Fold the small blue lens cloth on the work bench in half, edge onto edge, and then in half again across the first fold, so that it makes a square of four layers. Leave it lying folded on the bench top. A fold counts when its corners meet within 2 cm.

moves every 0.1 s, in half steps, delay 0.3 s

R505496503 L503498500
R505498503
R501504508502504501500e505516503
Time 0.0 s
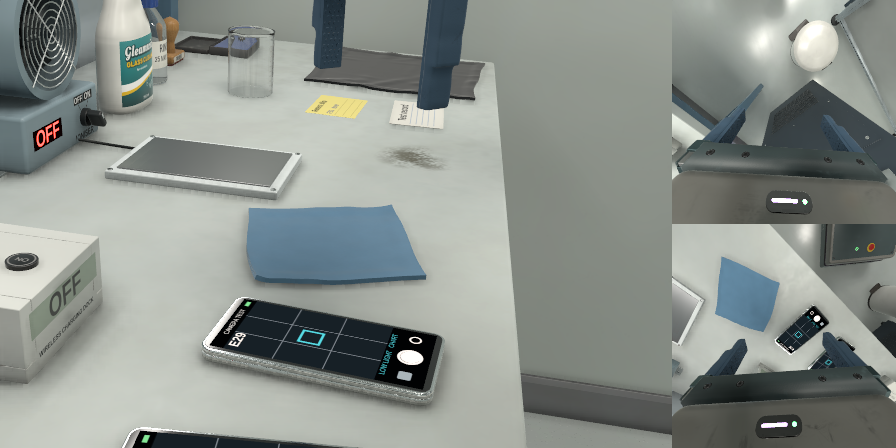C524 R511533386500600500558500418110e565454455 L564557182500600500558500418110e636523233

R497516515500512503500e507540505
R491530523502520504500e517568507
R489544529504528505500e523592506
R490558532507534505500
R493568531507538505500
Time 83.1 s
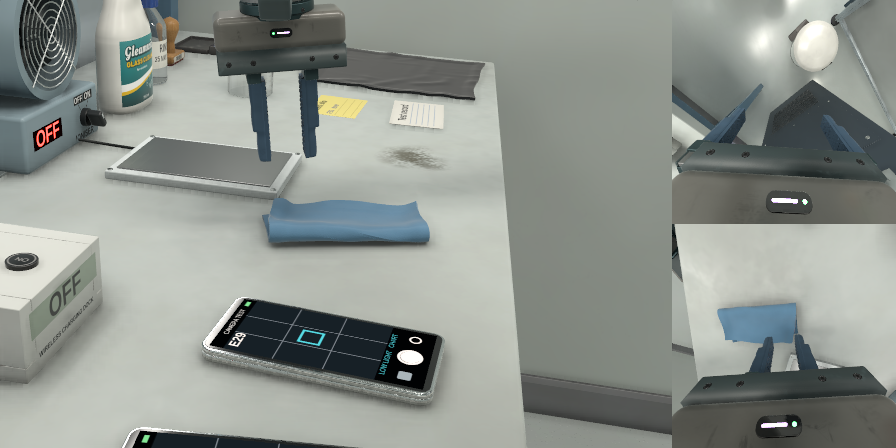C524 R491559420511599501402511484031e572487440 L564557182500600500558500418110e638505234

R503496502500500500500
hold
hold
R506508499
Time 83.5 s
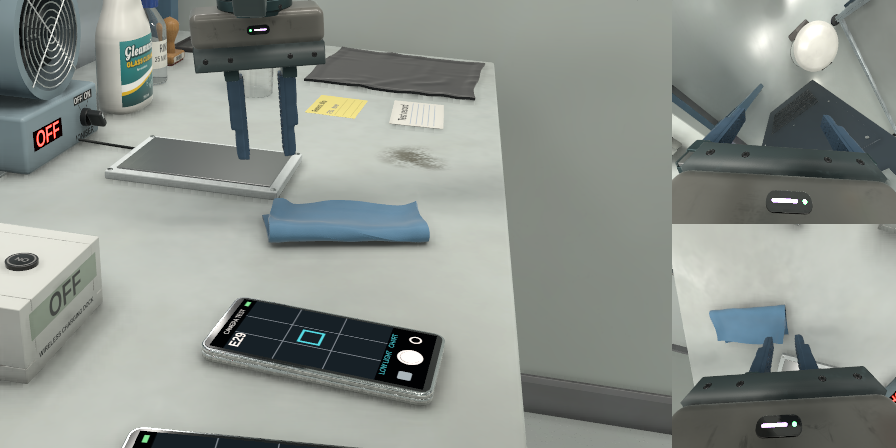C524 R490559419510599502402510485031e571488440 L564557182500600500558500418110e638505234

R507520500
R509540501
R508554503500502500500
R507564500
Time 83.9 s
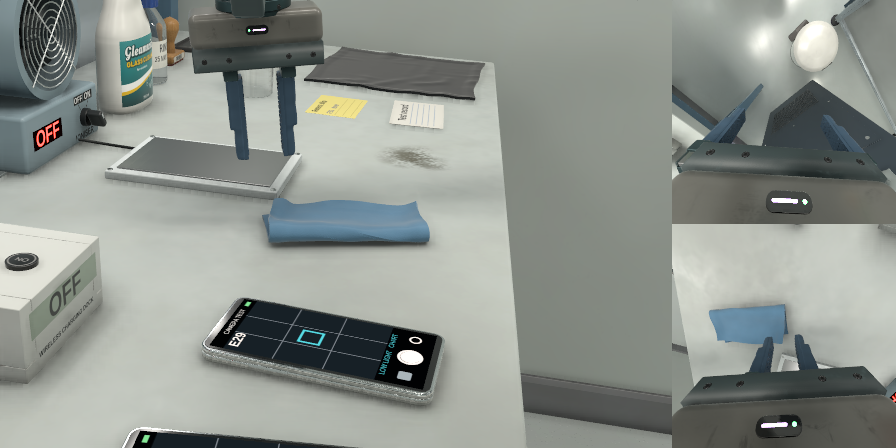C524 R490560419511599502402511485031e571489439 L564557182500600500558500418110e638505234

R507564500
R506552499
R504538501
R503522500
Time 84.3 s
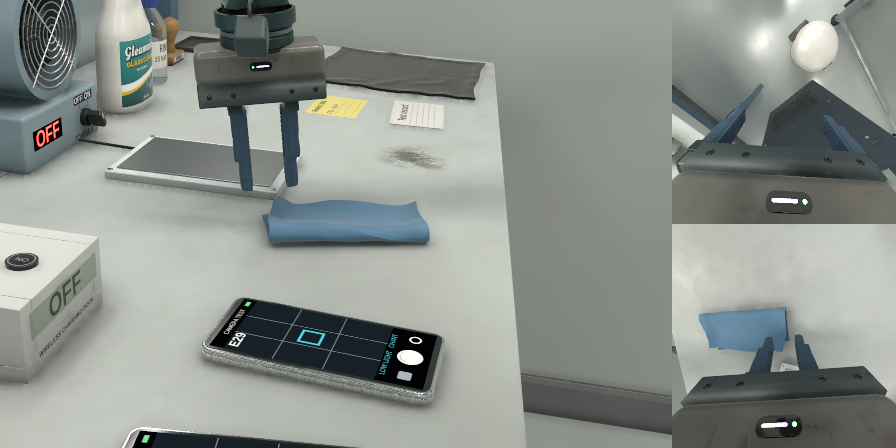C524 R491570420511599501402511485031e572495434 L564557182500600500558500418110e638505234

R503510500500500503500
R503504500
hold
hold
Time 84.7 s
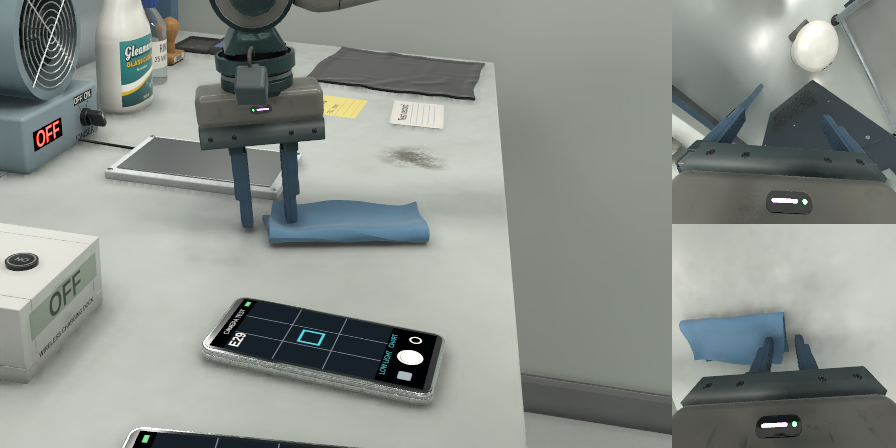C524 R491577420511599501402511485031e572497431 L564557182500600500558500418110e638505234

hold
R503502500500500500469
hold
hold
hold
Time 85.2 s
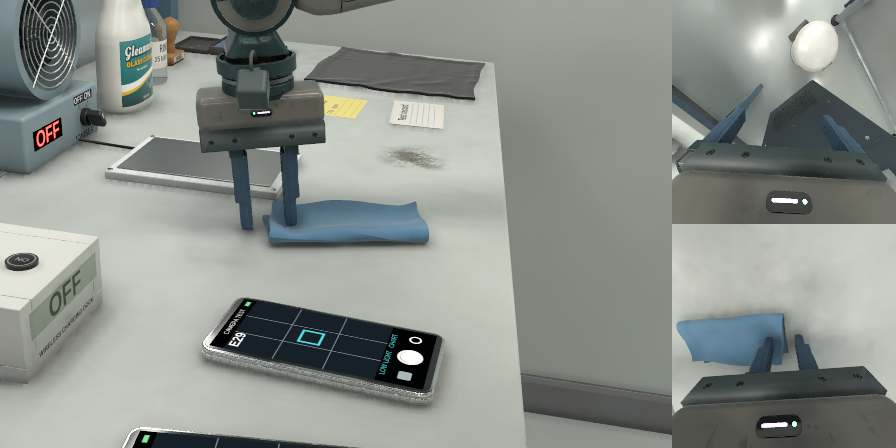C524 R491577420510599502402510485031e572497431 L564557182500600500558500418110e638505234

hold
hold
R504502501
hold
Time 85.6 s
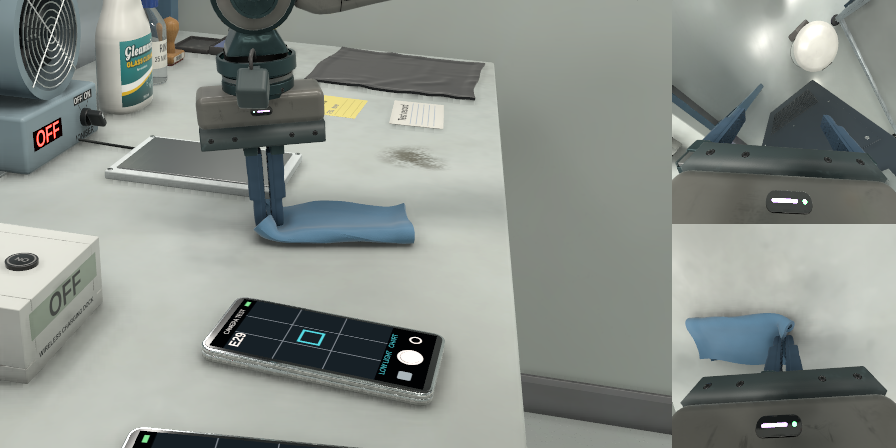C524 R491577420510599502402510485004e572497431 L564557182500600500558500418110e638505234

hold
hold
R504492501
R507480500
R516466501499502502500
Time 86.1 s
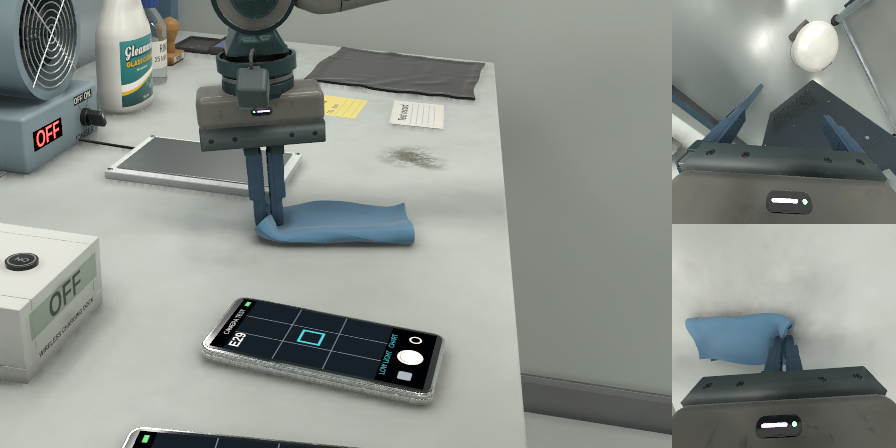C524 R491576420510599502402510485004e572497431 L564557182500600500558500418110e638505234

R527454504
R543448505
R558448508499502502500
R570458508499502502500
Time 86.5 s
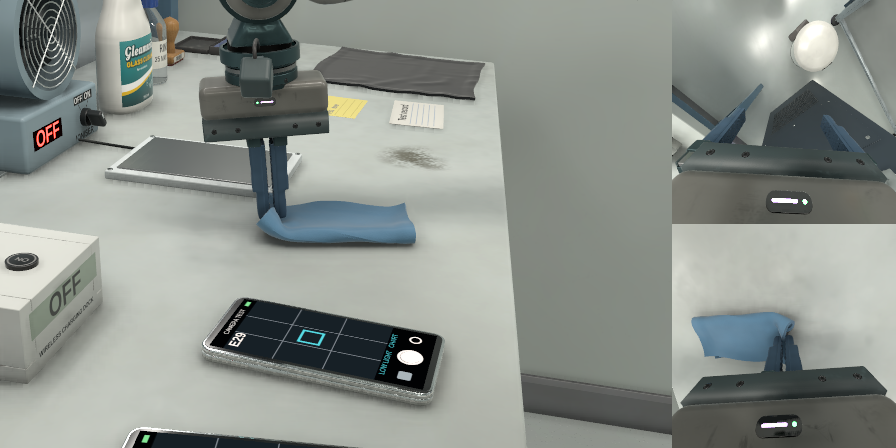C524 R492573420510600502401510486004e573496434 L564557182500600500558500418110e638505234

R576470509499502502500
R575484508
R568492508499502502500
R554498506
